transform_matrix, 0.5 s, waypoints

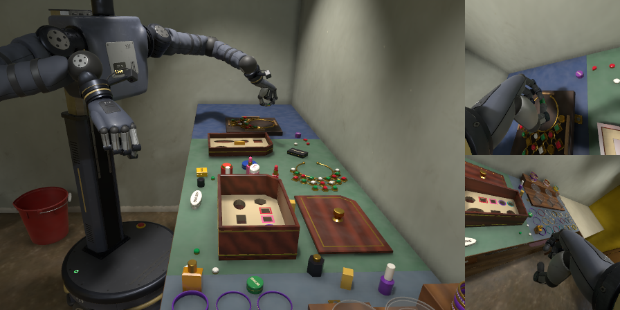R 479 -361 982, 5 -2 -100, 96 -26 5, 16, tips 17 25 106, 17 68 108, 6 44 74, -10 40 66, -21 39 60. L 457 508 910, 2 5 -100, -40 -92 -5, 3, tips 18 -34 106, 19 -57 108, 7 -45 62, -10 -42 56, -22 -42 50. Base. Camera 1022 -849 1290, -44 81 -39, 87 49 2
right matrix: 0.264 0.963 0.049 0.479 0.965 -0.263 -0.018 -0.361 -0.005 0.052 -0.999 0.982; gripper: 0.016; thumb: 0.017 0.025 0.106; index: 0.017 0.068 0.108; middle: 0.006 0.044 0.074; ring: -0.010 0.040 0.066; little: -0.021 0.039 0.060
left matrix: 0.917 -0.398 0.015 0.457 -0.399 -0.916 0.050 0.508 -0.006 -0.052 -0.999 0.910; gripper: 0.003; thumb: 0.018 -0.034 0.106; index: 0.019 -0.057 0.108; middle: 0.007 -0.045 0.062; ring: -0.010 -0.042 0.056; little: -0.022 -0.042 0.050
base: 0.000 0.000 0.000

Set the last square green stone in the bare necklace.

right matrix: 0.264 0.963 0.050 0.479 0.965 -0.263 -0.018 -0.363 -0.004 0.053 -0.999 0.982; gripper: 0.015; index: 0.017 0.068 0.107; middle: 0.006 0.043 0.074; little: -0.021 0.039 0.059
left matrix: 0.914 -0.406 0.016 0.457 -0.407 -0.912 0.051 0.508 -0.006 -0.053 -0.999 0.910; gripper: 0.000; thumb: 0.018 -0.037 0.105; index: 0.019 -0.053 0.105; middle: 0.007 -0.044 0.063; ring: -0.010 -0.042 0.057; little: -0.021 -0.041 0.051
base: 0.001 0.000 0.164
